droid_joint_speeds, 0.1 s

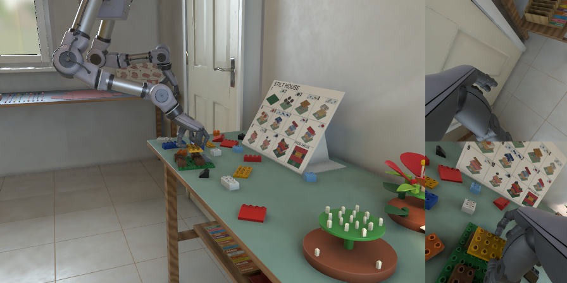R joints -29 18 104 11 -37 9, 305 -361 56, 0 1 -100, 100 -2 0, 25, tips 15 20 109, 23 75 110, 5 45 63, -12 43 56, -28 40 51. L joints -29 11 126 -4 -89 -1, 214 359 151, -47 26 -85, -88 -3 48, 96, tips 15 12 123, 26 -105 124, 5 -106 125, -16 -106 122, -39 -101 104. Torso joints 576. Base. Camera 206 -1640 428, 13 96 -26, 99 -13 0

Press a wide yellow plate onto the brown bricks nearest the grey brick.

[-0.07, -0.01, 0.02, -0.02, 0.03, 0.01, 0.89, 0.000, 0.000, 0.000, 0.000, 0.000, 0.000, 0.000, 0.000, 0.000, 0.000, 0.000, 0.000, 0.000, 0.000, 0.000, -0.09, 0.04, 0.03, 0.02, 0.03, 0.03, 0.00, 0.000, 0.000, 0.000, 0.000, 0.000, 0.000, 0.000, 0.000, 0.000, 0.000, 0.000, 0.000, 0.000, 0.000, 0.000, 0.000, 0.013, -0.004, 0.00]
